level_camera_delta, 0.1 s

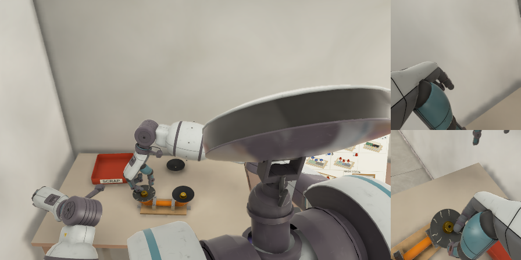R -175 871 843, 32 94 14, -85 35 -41, 13, tips 21 34 153, 23 80 154, 9 55 93. L -462 789 647, -35 87 36, 87 44 -22, 72, tips 21 5 153, 22 -121 154, 8 -54 93. Base. Camera 980, 2 57 82, 100 -4 0

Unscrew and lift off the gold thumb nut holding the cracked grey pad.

R502500480500500500501t500500500i499502500m500500500 L501499500500500500500t500500500i500500500m500500500 B500500500
